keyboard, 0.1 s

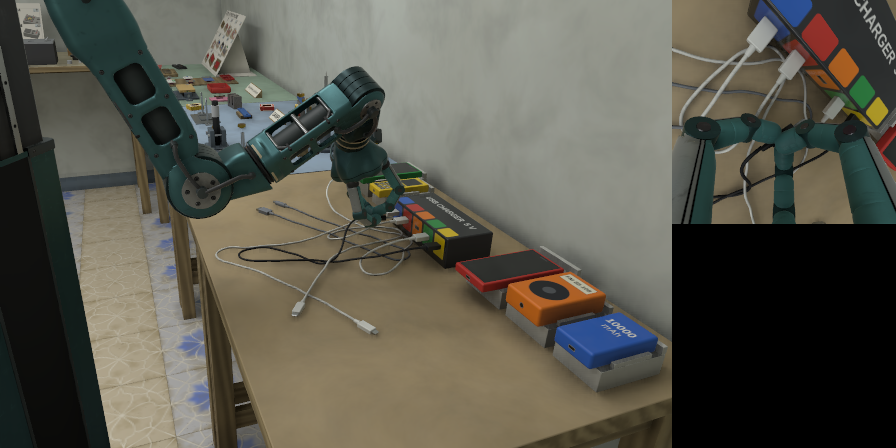R 86 390 895, 38 93 2, 52 -19 -83, 0, tips 0 -12 137, 1 0 130, -10 6 138. Base. Camera 1296, 1 41 91, 100 -2 0

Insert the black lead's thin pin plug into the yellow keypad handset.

> a7 f1 w18 q2
